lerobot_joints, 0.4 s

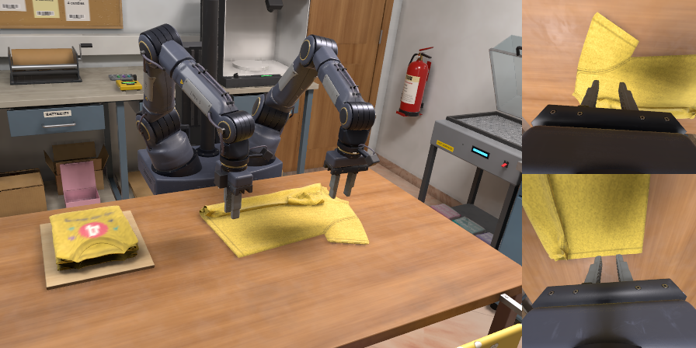R joints -16 37 -5 85 -19 64 -73, 521 -138 84, 0 0 -100, 100 8 0, 26. L joints -17 44 -13 67 -11 77 8, 560 162 106, -9 0 -100, -5 -100 1, 36. Torso joints 502. Base. Camera 1470 -568 672, -80 43 -42, 44 90 7
{"right_j1.pos": -16.0, "right_j2.pos": 37.3, "right_j3.pos": -4.6, "right_j4.pos": 84.5, "right_j5.pos": -18.8, "right_j6.pos": 63.7, "right_j7.pos": -73.4, "right_grip.pos": 24, "left_j1.pos": -16.7, "left_j2.pos": 44.2, "left_j3.pos": -12.7, "left_j4.pos": 67.1, "left_j5.pos": -10.5, "left_j6.pos": 77.3, "left_j7.pos": 8.1, "left_grip.pos": 33, "t1.pos": 502.1, "forward.pos": 0.0, "left.pos": 0.0, "turn_left.pos": 0.0}

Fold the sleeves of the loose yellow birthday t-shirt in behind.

{"right_j1.pos": -15.4, "right_j2.pos": 39.1, "right_j3.pos": -4.6, "right_j4.pos": 82.6, "right_j5.pos": -18.7, "right_j6.pos": 63.7, "right_j7.pos": -73.9, "right_grip.pos": 24, "left_j1.pos": -14.6, "left_j2.pos": 46.3, "left_j3.pos": -10.2, "left_j4.pos": 64.6, "left_j5.pos": -12.8, "left_j6.pos": 76.9, "left_j7.pos": -3.5, "left_grip.pos": 30, "t1.pos": 502.1, "forward.pos": -0.1, "left.pos": 0.0, "turn_left.pos": 0.0}
